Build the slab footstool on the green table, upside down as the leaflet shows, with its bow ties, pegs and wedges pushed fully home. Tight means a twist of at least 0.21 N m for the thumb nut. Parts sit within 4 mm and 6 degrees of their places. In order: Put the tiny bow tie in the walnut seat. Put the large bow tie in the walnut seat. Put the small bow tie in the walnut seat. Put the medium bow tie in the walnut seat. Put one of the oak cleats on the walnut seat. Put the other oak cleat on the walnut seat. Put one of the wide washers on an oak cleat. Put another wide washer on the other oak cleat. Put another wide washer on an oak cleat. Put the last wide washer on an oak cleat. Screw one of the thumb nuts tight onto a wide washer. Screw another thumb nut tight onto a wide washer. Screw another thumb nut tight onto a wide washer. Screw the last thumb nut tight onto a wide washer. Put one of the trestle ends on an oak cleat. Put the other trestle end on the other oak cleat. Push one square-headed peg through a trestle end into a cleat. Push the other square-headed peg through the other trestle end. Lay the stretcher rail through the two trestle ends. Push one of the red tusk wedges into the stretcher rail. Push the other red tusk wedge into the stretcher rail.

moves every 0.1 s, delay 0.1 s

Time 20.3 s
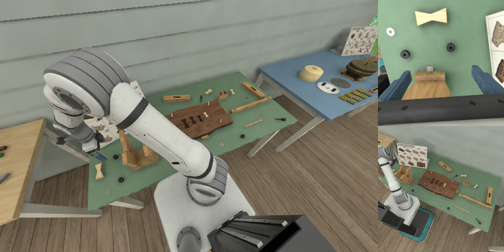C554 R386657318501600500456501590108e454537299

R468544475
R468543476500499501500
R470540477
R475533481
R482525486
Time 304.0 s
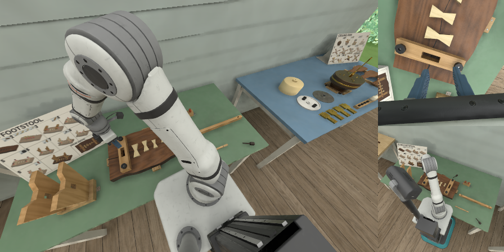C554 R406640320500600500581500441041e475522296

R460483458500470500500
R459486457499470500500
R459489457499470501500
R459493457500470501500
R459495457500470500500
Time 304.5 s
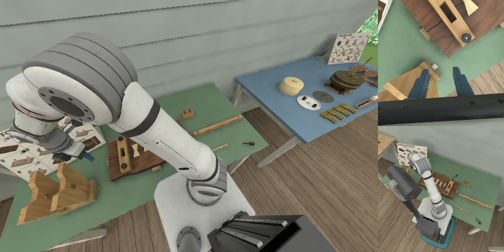C554 R384633297499600500600501493041e465527287

R459500457500471500500
R462503460499472500500
R469504467499477500500
R477504476500484501500
R488503487500492501500
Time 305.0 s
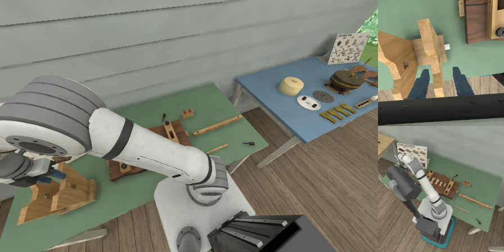C554 R367634278500600500593500538041e452536279

hold
R500500500
hold
R500502500500500500500
R500511501
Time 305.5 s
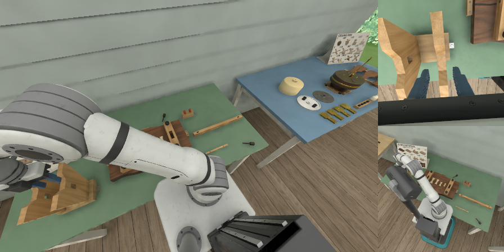C554 R366635277500600500592500540041e451537279

R500522501
R500530501500499500500
R500531500
R500530501
R500526501
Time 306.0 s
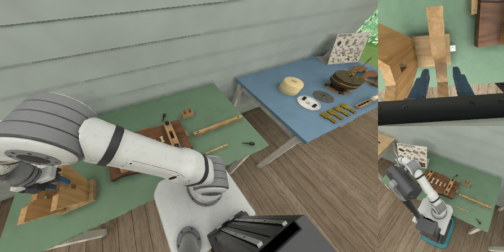C554 R366649278500600500591500541041e446542279

R501516500
R500505500
hold
R500500500500500500460
hold
hold
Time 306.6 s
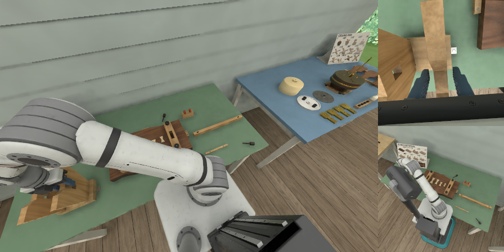C554 R366654278500600500591500541041e445544279

R500499500
hold
hold
hold
hold
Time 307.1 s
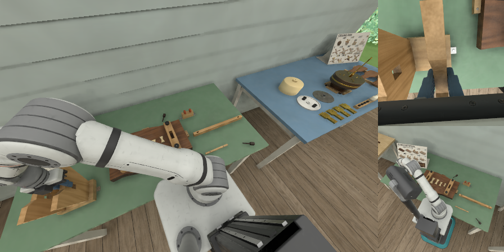C554 R366653278500600500591500541020e444544279

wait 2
R500489500
R500477501
R503466503
R507461508
R515464521
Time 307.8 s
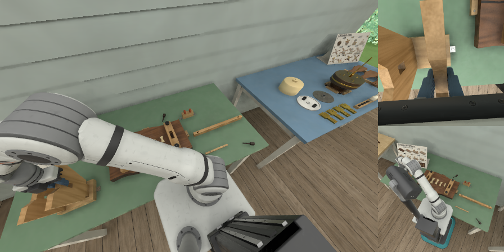C554 R367644279500600500591500541020e450538280

R523469533
R529474540
R530478541
R531482542
R531485543
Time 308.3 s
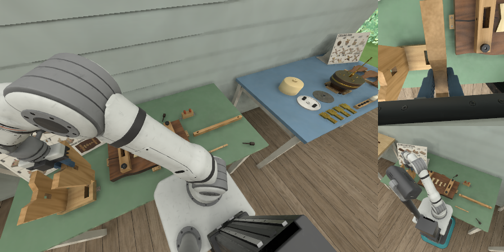C554 R379629297499600500591501541020e464527288

R532488544
R532493544
R530499543
R528504540
R523507532
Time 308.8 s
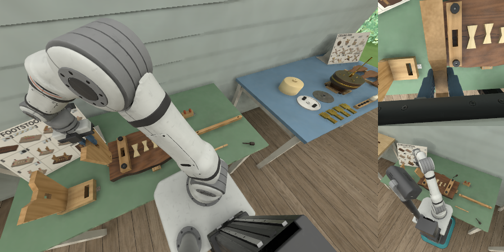C554 R396626320499600499591501541020e475522295

R517508522
R508505511
hold
R500499500
hold
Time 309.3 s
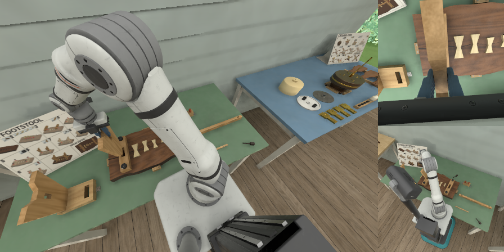C554 R402629328500600500591501541020e476522298

R500500500
R500507500501500499500
R500514500
R500515500
R501512500
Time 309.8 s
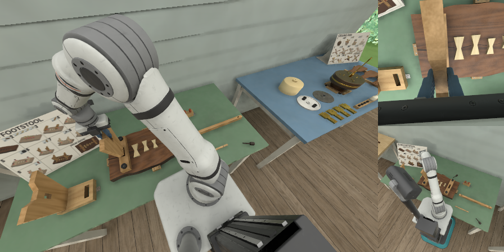C554 R402634328501600501591499541020e474524298

R501513500
R501515500
R500518500
R500518500
R500511500
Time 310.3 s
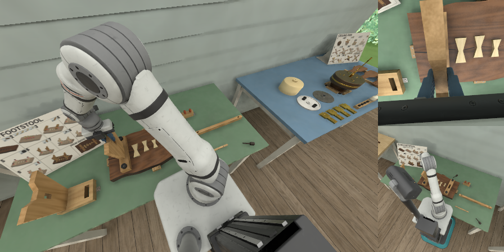C554 R402643329500600501591499541019e469526300

hold
hold
R500501499
R500500499501500500518
hold
R501500500
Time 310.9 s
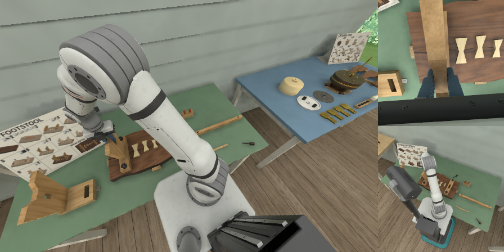C554 R402643329501600501591499541020e469526300

hold
hold
hold
R500497500
R500488500
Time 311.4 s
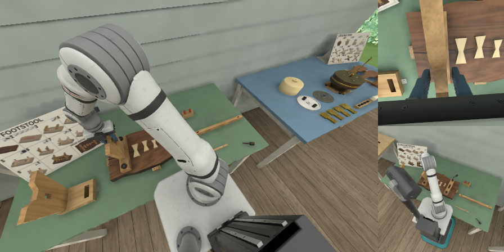C554 R402643329501600501591499541038e470526300

R500476499
R499466497
R495461494
R485460485
R476461475
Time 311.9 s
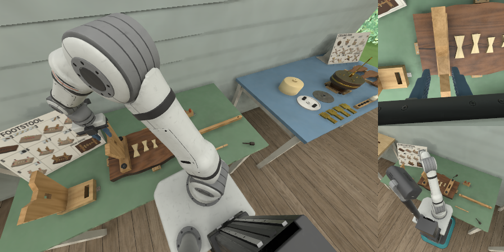C554 R399626325500600501591499541038e475522296

R469467467
R465475463499500500503
R462489461
R461501460
R461511459
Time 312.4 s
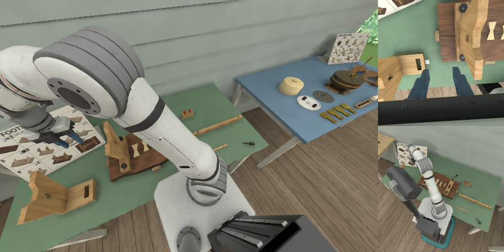C554 R380616306501600501591499541041e467526289

R462517460
R462521461
R462522462
R463522462
R463522462
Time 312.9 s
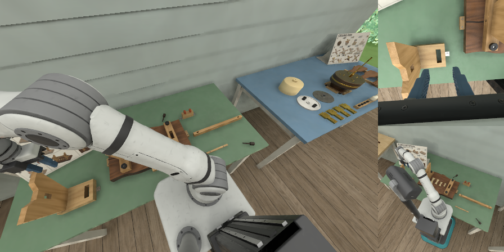C554 R360626285501600501591499541041e449539282

R464521462500501501500
R465520464
R472516471
R480511479
R489505490
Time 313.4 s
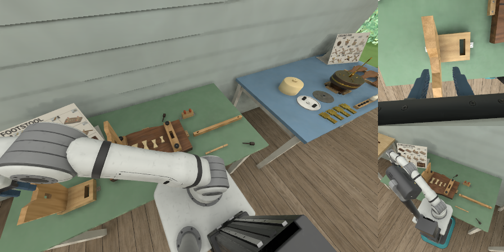C554 R344635268501600501592499540041e435557274

R496502496
R500500500
hold
hold
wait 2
R500499501
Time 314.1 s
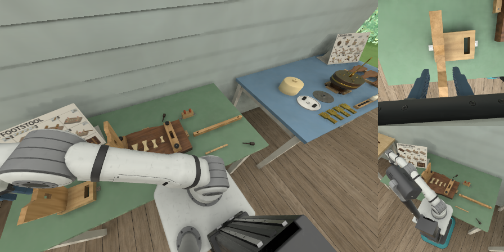C554 R343636267500600501592499540041e434558274

hold
hold
hold
R500511500
R500522500
R500529500499499500500
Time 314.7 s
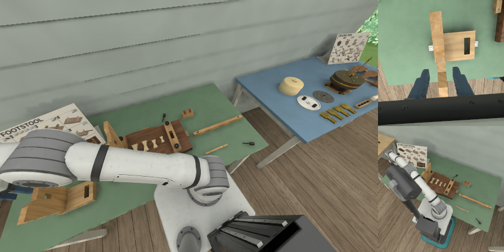C554 R343639267500600501592499540041e433559274

R500529500
R500528500
R499525500500500501500
R500516500
hold
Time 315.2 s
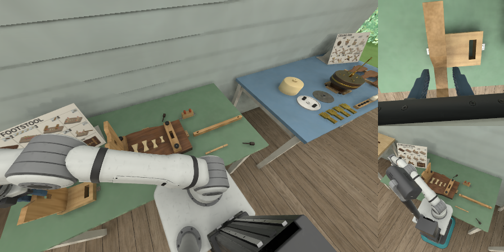C554 R343653267500600500591500541041e431563274

hold
R500499500500500500460
hold
hold
hold
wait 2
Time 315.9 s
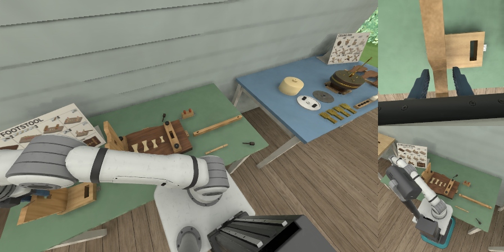C554 R343654267500600500591500541041e431563274

hold
hold
hold
hold
hold
hold
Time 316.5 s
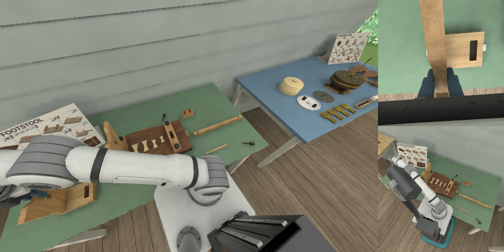C554 R343654267500600500591500541020e431563274

R500487500
R500474500
R504460503
R509454506
R518450512
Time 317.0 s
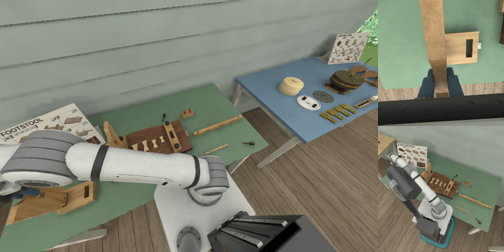C554 R345640269500600500591500541020e435556275

R524449517
R528448520
R528448520
R528449520
R528449520
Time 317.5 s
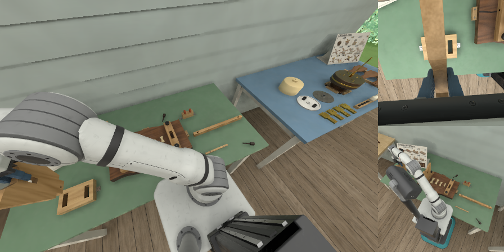C554 R358613279499600500591501541020e451537279

R529448520
R529449521
R532453523
R536459525
R541468529
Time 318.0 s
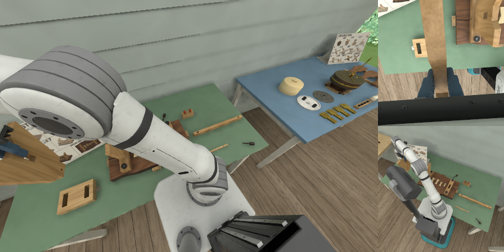C554 R375588290499600500591501541020e469524284

R546478532
R549488534
R549495535
R549502535
R549506535
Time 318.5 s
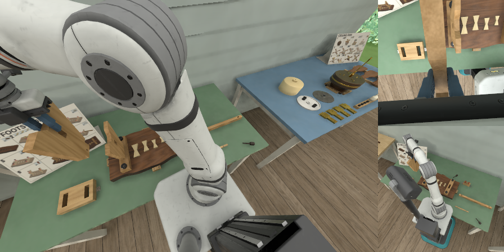C554 R400582308499600499591501541020e491515287

R550508535
R550509534
R549510534
R549510535501500499500
R548512535
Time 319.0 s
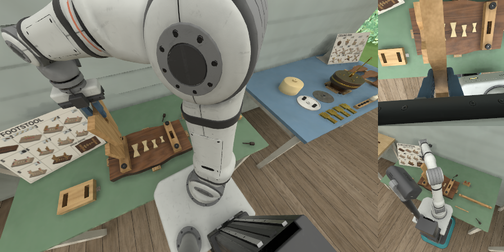C554 R426588327499600500591501541020e509511285

R548514534
R547517533
R546521533
R542529531
R538536528
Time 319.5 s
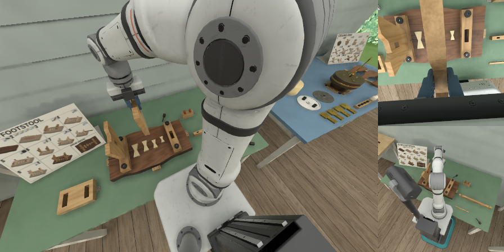C554 R451599344499600500591501541020e515511283

R534542526
R532544524
R531545522
R530543521
R524535517
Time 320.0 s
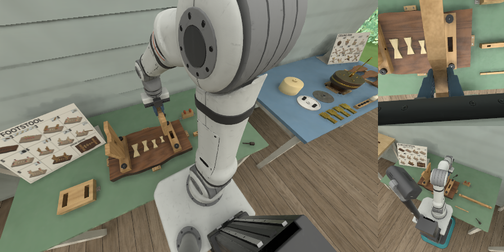C554 R468622356499600500591501541020e511512291

R518526513500500499500
R510514507
hold
hold
hold
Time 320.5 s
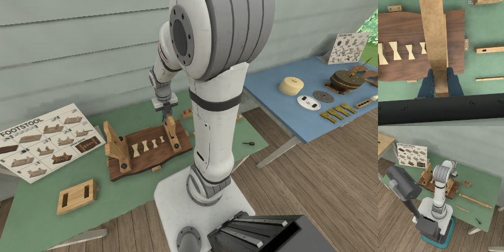C554 R473630360500600500591500541020e509513297

R499505499
R498512499500501500500
R499514499
R500512500
R500512499
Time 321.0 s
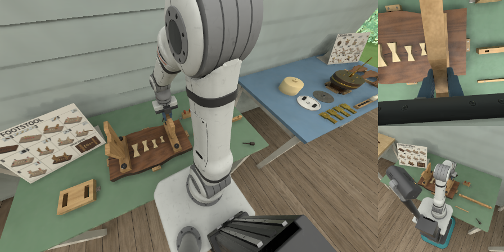C554 R472635360500600500592500540020e507514300

R500514499
R500519500
R500518500
R500511500
hold
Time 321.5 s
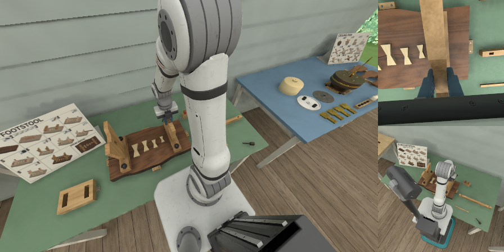C554 R472643360500600500592500540020e504515305

hold
R500500499
R500499499500500500518
hold
hold
R500499500
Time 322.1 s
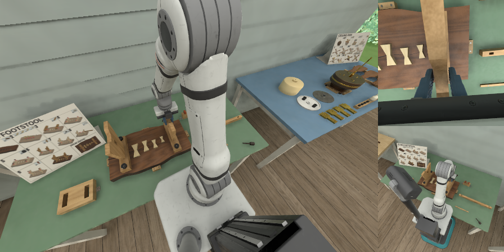C554 R472643359500600500592500540036e504515305

R500497500
R500487500
R500476500500499500500
R500465502500497500500
R500459507501494500500
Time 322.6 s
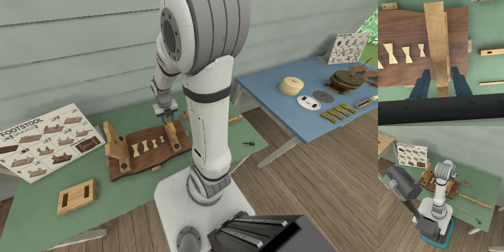C554 R472636360500600500591500541038e508513299

R499455518502483501500
R497457531504472502500
R491471544505464504500
R485488551504460505500
R480508553504459505500
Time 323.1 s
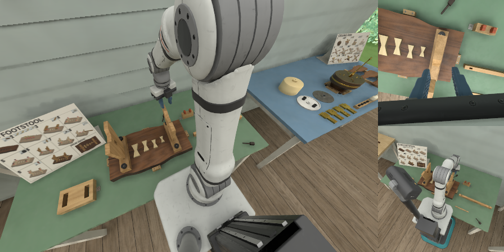C554 R469616375494600505564500577038e509514301

R478522550504459506500
R477533543503459506500
R477539538502460506500
R479545533500460507500
R481548529499460507500
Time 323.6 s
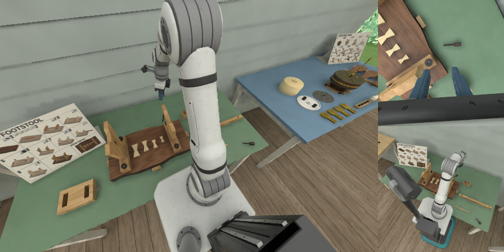C554 R458631398481598499494500600038e499526329

R485551525498459507500
R488554520498457507500
R491556516497456506500
R494556513495456505500
R497555512494457504500
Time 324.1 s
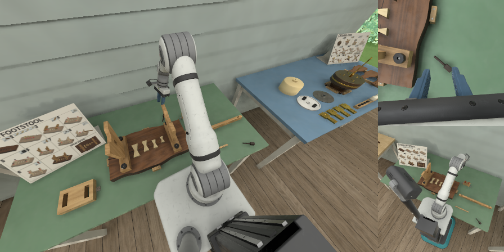C554 R451659410479595475425500566038e490552355

R500552511494460503500
R501541508495467502500
R501529505497476501500
R500515503499487501500
R500505501
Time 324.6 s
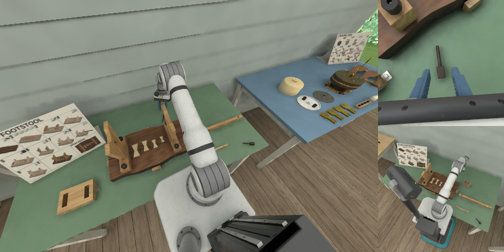C554 R451681414495591458401500512038e483576367

hold
hold
R501508500
R501518500
R501523500
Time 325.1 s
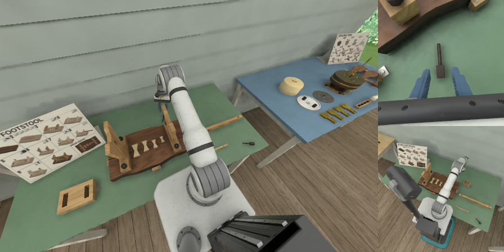C554 R451684414495591458401500510038e483579368

R501521500
R501514499
R500508499
hold
hold
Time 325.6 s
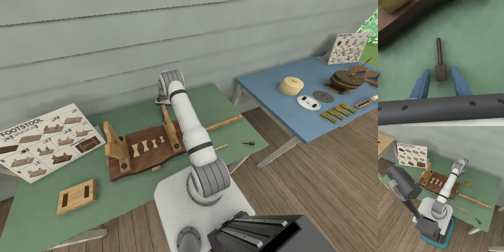C554 R451692414495591458401500511038e483583369

R500499500500500500462
hold
hold
hold
hold
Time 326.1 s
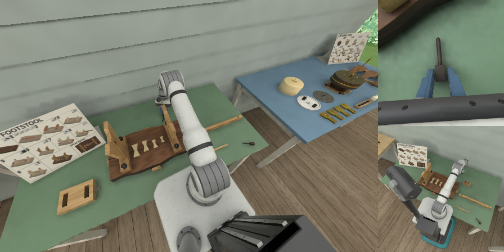C554 R451692414495591458401500511018e483583369

hold
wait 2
R502489499500501500500
R505477499500504500500
R515467497500512500500
R525463495500520500500
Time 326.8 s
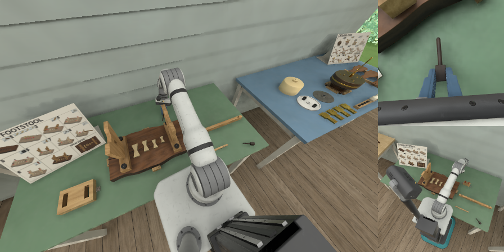C554 R453685414493591459401500515017e486575367

R533461495500525500500
R536460495500527500500
R538463493499527500500
R540469490499526500500
R541486482500522500500
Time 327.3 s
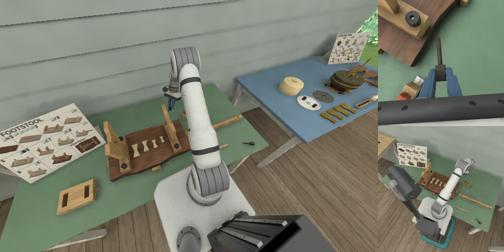C554 R471665411475591466419500559017e503551359

R540502473500518500500
R536515466499515500500
R531521462500513500500
R524522457500512500500
R518520454500511500500
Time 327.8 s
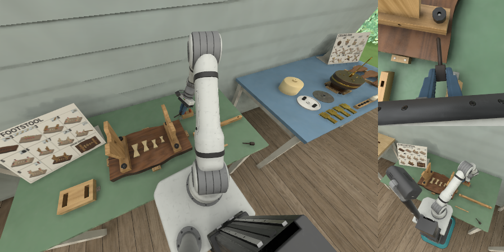C554 R490670394465591476441499581017e515541352

R512518453500511500500
R509517455500511500500
R506513463499509499500
R504509473499507499500
R501505485500504500500
